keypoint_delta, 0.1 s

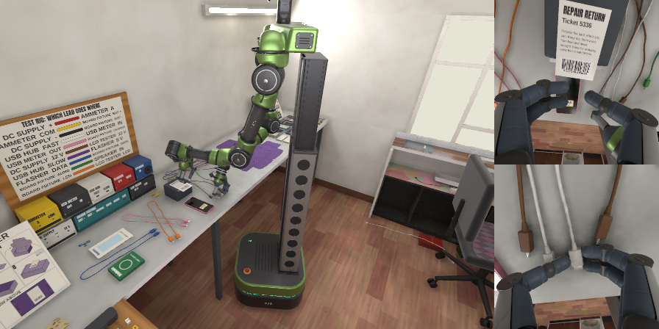R -136 957 1275, 3 100 2, 57 -3 82, 15, tips 0 -16 128, 12 15 131, -12 16 131. L -316 829 1236, 0 100 0, 52 0 86, 21, tips 0 19 130, 12 -19 130, -12 -19 131. Base. Camera 1757, 1 50 86, 100 -2 0

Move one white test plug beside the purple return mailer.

R503506502502500502502499502t500497502i500498500m500500500 L500500500502499504498499496t500500500i500500500m500500500 B500500500
